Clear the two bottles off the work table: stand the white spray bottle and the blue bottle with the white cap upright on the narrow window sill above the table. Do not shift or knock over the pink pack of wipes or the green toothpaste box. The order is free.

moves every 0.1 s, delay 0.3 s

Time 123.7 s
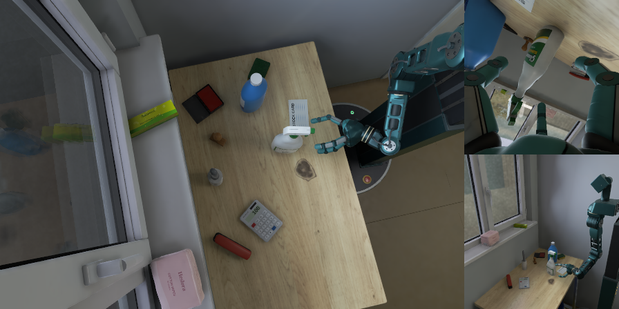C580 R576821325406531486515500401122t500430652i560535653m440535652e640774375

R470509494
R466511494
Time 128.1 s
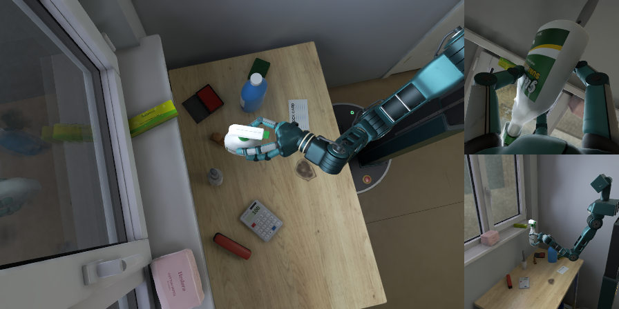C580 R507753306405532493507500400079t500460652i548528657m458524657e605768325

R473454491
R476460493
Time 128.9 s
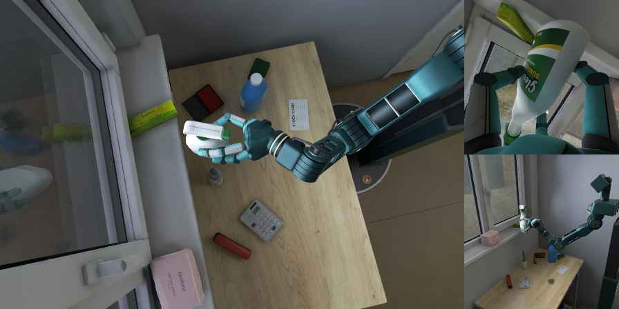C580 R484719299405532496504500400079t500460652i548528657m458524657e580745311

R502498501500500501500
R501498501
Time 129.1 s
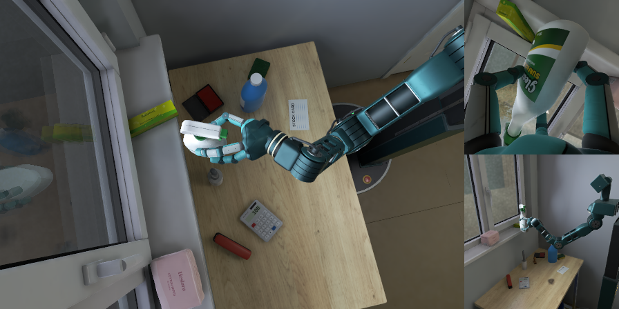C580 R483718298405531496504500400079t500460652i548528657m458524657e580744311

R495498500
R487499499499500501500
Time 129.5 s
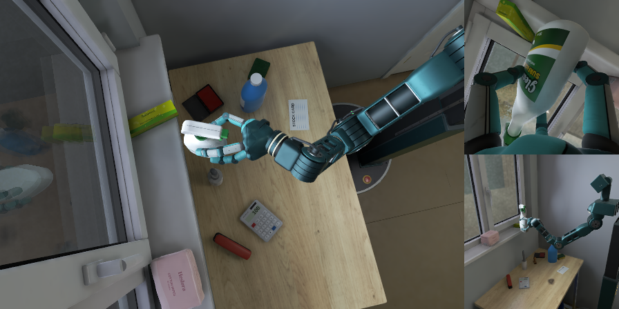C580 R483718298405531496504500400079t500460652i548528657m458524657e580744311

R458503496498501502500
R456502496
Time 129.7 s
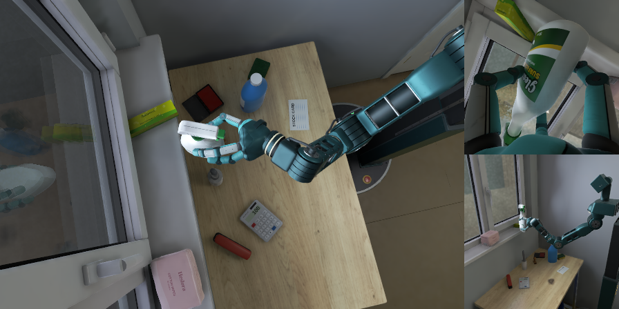C580 R480719298405531496504499400079t500460652i548528657m458524657e579743311

R458502496498500501500
R464502497498500502500
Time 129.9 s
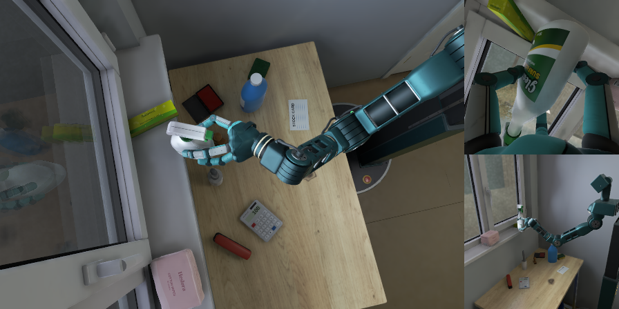C580 R473720297405530496503499400079t500460652i548528657m458524657e575739311

R476504498
R488506499
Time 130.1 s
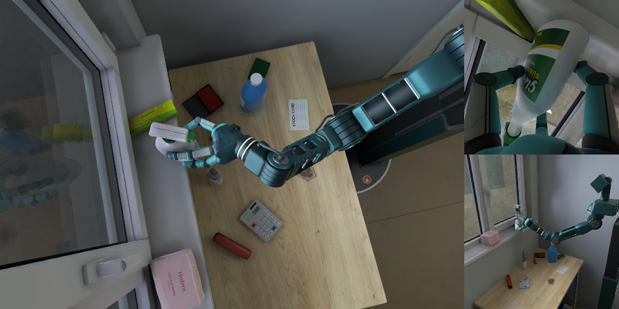C580 R463721296404529496503497400079t500460652i548528657m458524657e571732311

R497507499
R501505500
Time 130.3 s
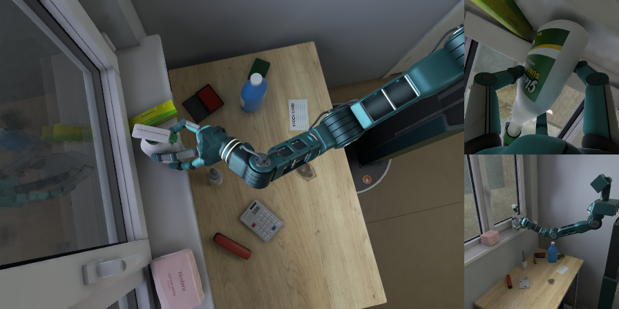C580 R454723295404528496503496400079t500460652i548528657m458524657e567723311

R502503501500500500500
hold
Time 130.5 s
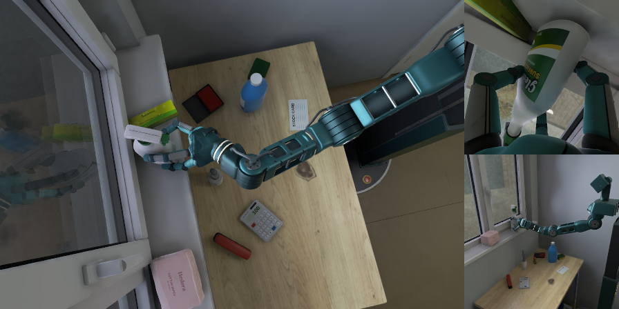C580 R451725295404528496503495400079t500460652i548528657m458524657e565719311

hold
hold
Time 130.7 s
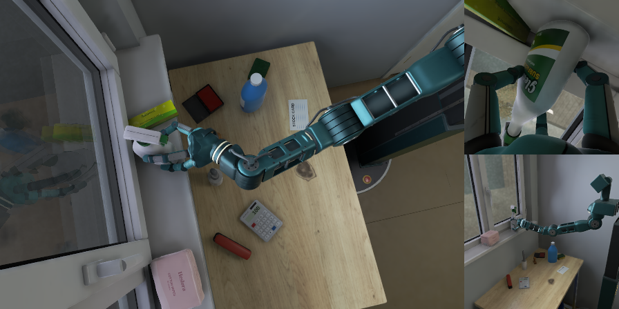C580 R450725295404527496503495400079t500460652i548528657m458524657e565718311

Rt500498500i510505500m490506500
Rt500475500i507504500m488507500
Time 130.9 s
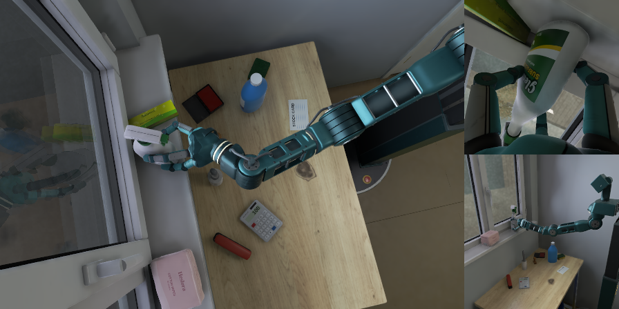C580 R451725295404527496503495400079t500460652i548528657m458524657e565718311

Rt500477500i508505500m483510498
Rt500476499i509505499m486508498
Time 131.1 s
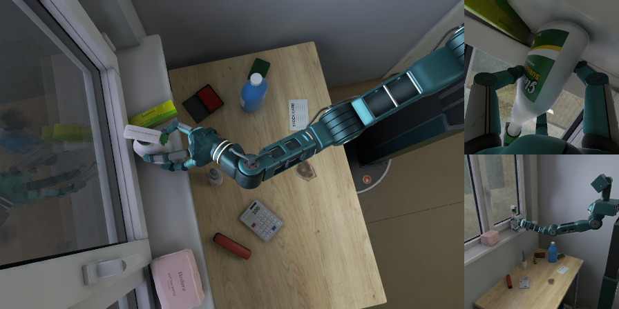C580 R451726296404527496503495400079t500460652i548528657m458524657e564718311

R500501500t500491499i510506498m488507498
Rt500500499i512507497m490506498
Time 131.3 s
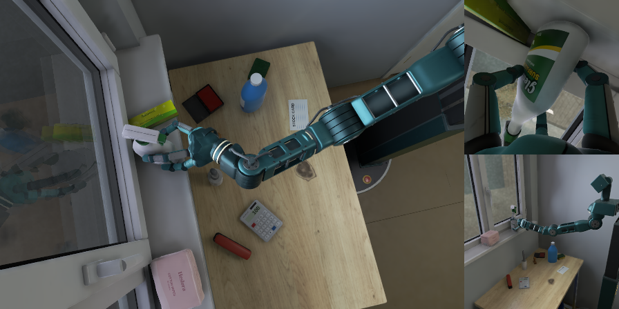C580 R451726296404528496503495400090t500455653i552530657m452528658e565718311

Rt500505500i511506497m491505498
Ri509505497m491505497
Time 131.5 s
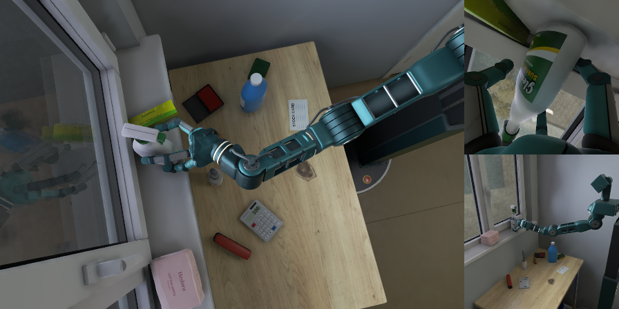C580 R451726295404527496503495400113t500437653i557533657m443533656e565719311

Ri506504498m493504498
hold
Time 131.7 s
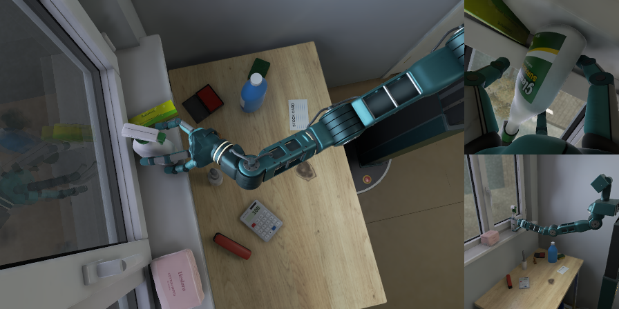C580 R451727295404527496503495400125t500434652i563536655m436537655e565719311

Rt500501500
Rt500502500
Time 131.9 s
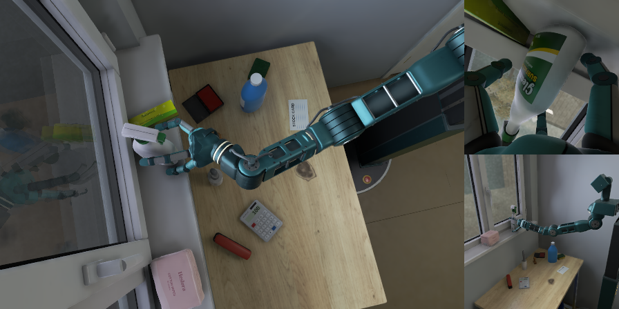C580 R451727295404527496503495400131t500438652i569540654m431540654e565719311

R501499500t500492501i497498500m504498500
R506497500t500479501i501500500m501500500
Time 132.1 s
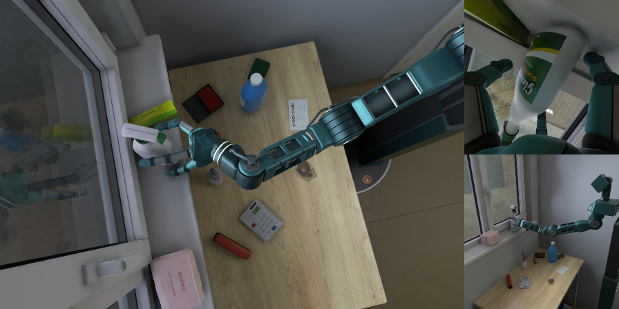C580 R451727295404527496503495400136t500438652i573542653m427542653e565719311

R514495500t500481501
R524494500499500500500i502501500
R532496498498501500500t500494499
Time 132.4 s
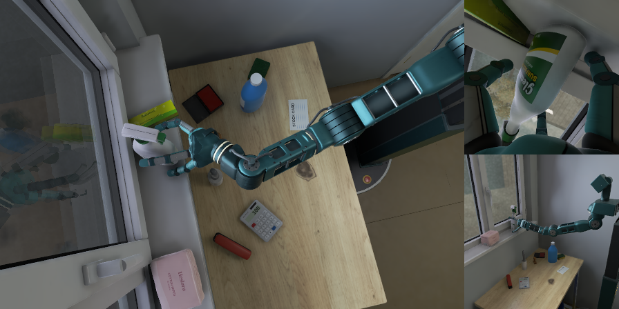C580 R451726295404527496503495400136t500438652i572542653m428542653e565719311

R540504491495502500500
R544514484492502500500
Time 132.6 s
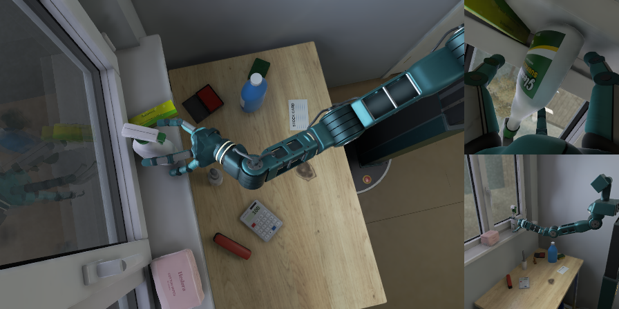C580 R454725295404527496503495400147t500421653i573542653m428542653e566723311

R544524478489503500500
R541530475488504500500
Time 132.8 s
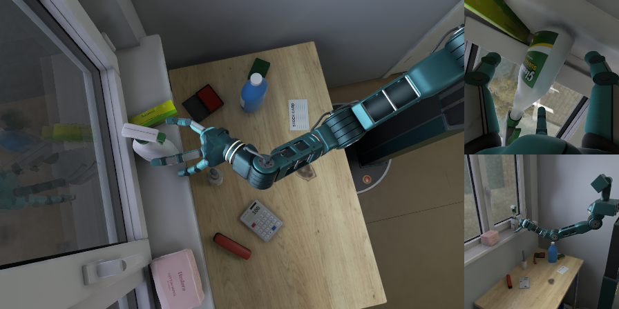C580 R458725295404527496503494400147t500419653i573542653m427542653e570730311

R540535474486504500500
R539537476485504500500
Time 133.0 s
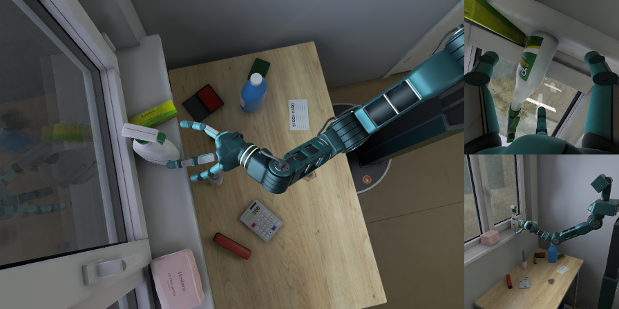C580 R469727292404527496501488401147t500415652i573542653m427542653e575737309

R538537478484505499500
R538537481483505499500
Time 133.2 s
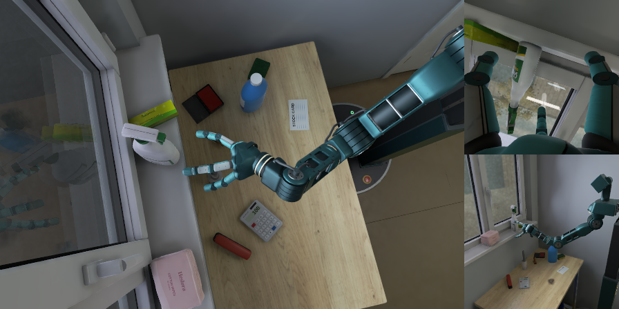C580 R478733286404527496499480402147t500415652i573542653m427542653e581742307

R537537486482505499500
R534536491481505499500
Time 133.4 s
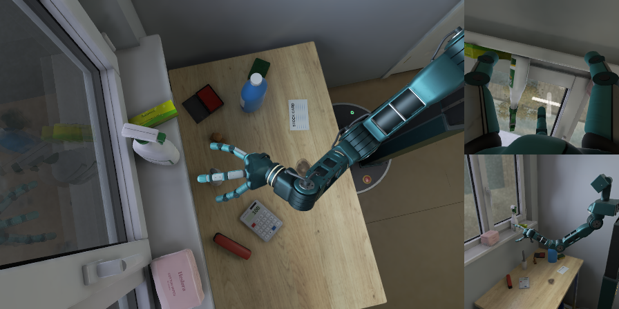C580 R486741281404526496496469405147t500415652i573542653m427542653e587747306

R530532499481505499500
R526527507481505499500
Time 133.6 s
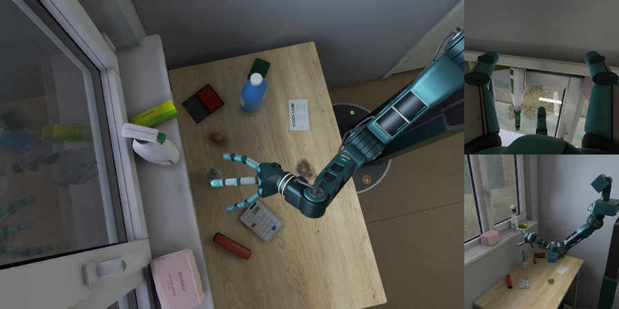C580 R494749277404526496492458410147t500415652i573542653m427542653e592751306

R523522515481505498500
R520519521481505498500
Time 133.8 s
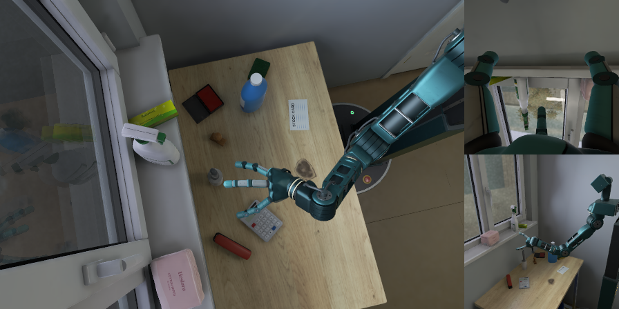C580 R502756275403526496489446417147t500415652i573542653m427542653e598756307

R516516526481505498500
R515514530481505498500
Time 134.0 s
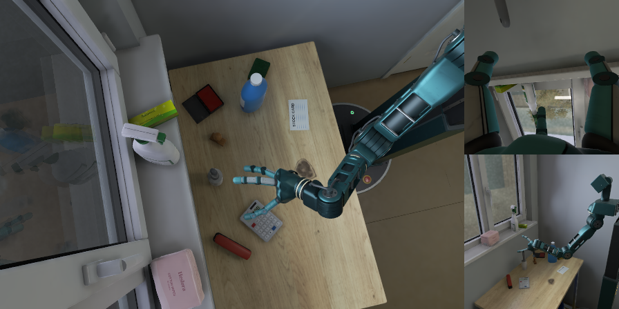C580 R508762276403525496486435426147t500415652i573542653m427542653e602760310

R513512534481505499500
R512511537481505499500
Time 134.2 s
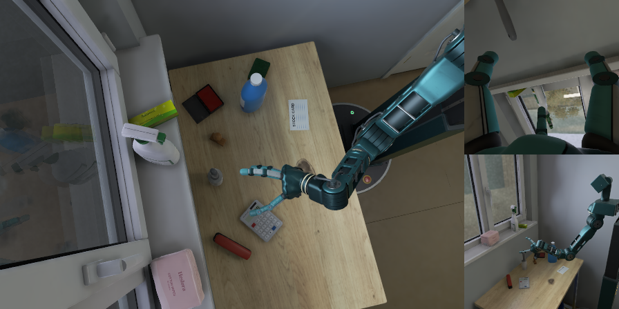C580 R512766280404526496482425436147t500415652i573542653m427542653e606765315

R511509538481505499500
R511508538481505499500
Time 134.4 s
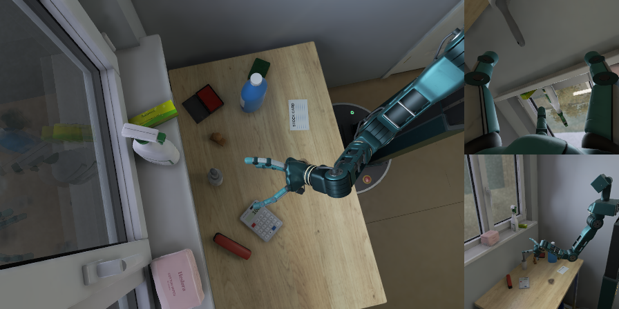C580 R515769286404527496479417448147t500415652i573542653m427542653e609768321

R511509538481505498500
R511509537481505498500
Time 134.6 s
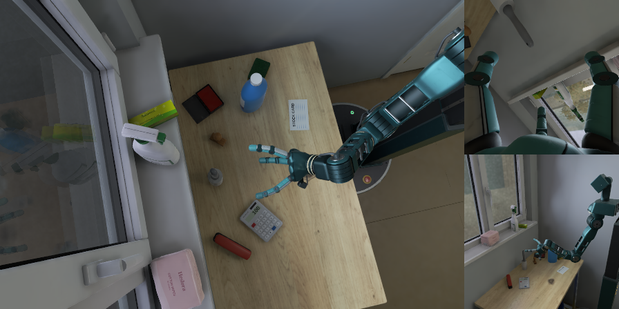C580 R518772294404527496477411461147t500415652i573542653m427542653e613772328

R512510536481505499500
R513510534481506499500
